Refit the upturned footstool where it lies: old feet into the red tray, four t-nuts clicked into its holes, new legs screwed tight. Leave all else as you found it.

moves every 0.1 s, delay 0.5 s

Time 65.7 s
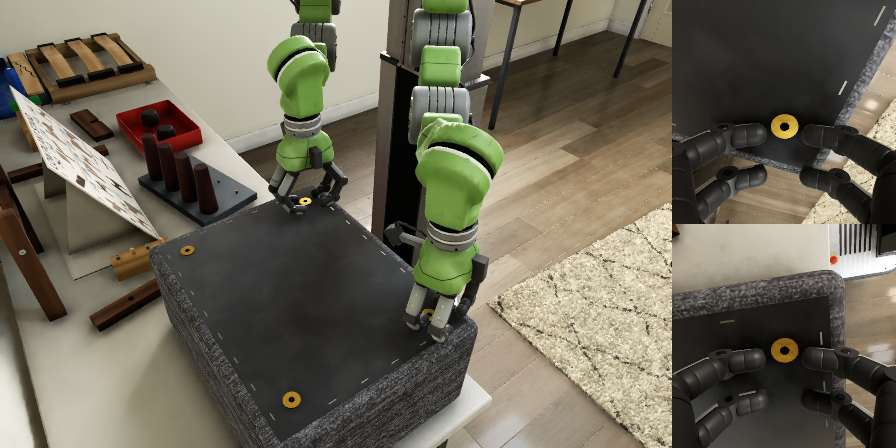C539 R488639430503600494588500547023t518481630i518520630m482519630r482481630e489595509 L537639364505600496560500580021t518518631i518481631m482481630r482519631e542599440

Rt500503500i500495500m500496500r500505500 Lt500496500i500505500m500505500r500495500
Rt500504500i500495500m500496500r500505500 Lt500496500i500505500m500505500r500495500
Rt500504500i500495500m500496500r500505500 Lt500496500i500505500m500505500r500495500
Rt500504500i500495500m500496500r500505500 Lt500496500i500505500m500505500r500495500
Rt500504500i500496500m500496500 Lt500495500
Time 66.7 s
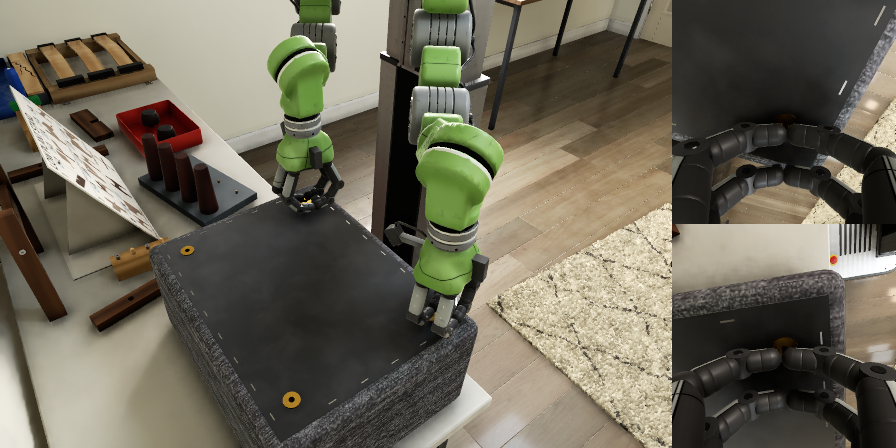C539 R488639430503600494588500547000t518492631i518506631m482508630r482495631e489595509 L537639364505600496560500580000t518508632i518494631m482493632r482506632e542599440

R500512502t500505498i500491496m500491495r500509495 L500512501t500495498i500508496m500509495r500491495
R499514502 L500514501t500494497i500509495m500510494r500490494
R499514502 L500514501i500509496
L500513501t500495499
hold
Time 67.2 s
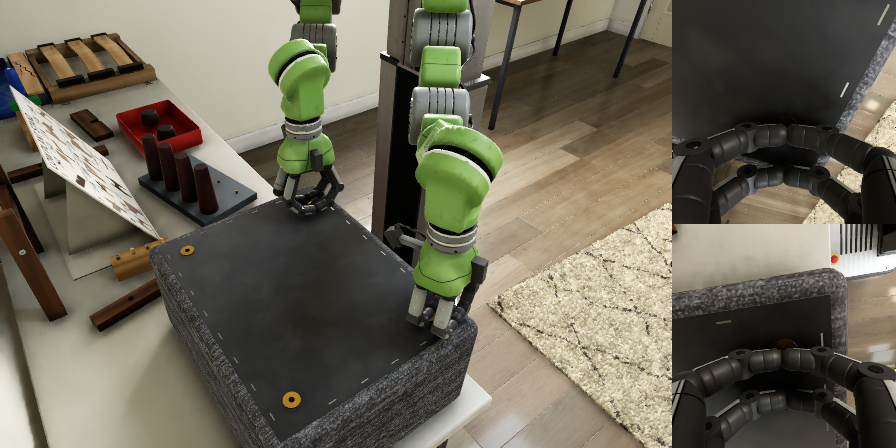C539 R488640430503600493588500547000t518493629i518505629m482507631r482495631e489596509 L537640364505600495560501580000t518507630i518495630m482494631r482506631e542600440

hold
R499507502 L500506501
R499501502 L500500501
R499495501 L500494501
R499487502 L500487501500500499500i500508497
R500475502502500501500 L500474502502500502500
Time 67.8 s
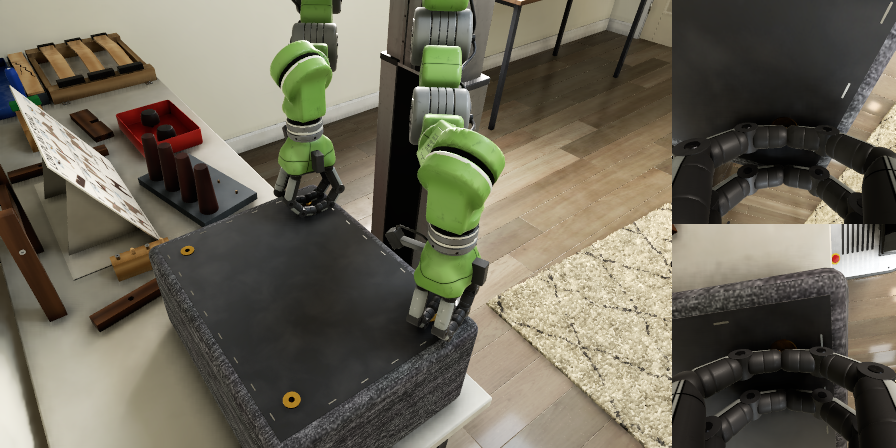C539 R488641430503600493589501547000t518493628i518504628m482507630r482496630e489596508 L537641364504600495560502580000t518507628i518496628m482494631r482506631e543600440

R501467503505500503500t500505497e501486492 L501465503503500505500e504473490
R501475502505500503500 L502475502503500505500e504478493
hold
L500499501
hold
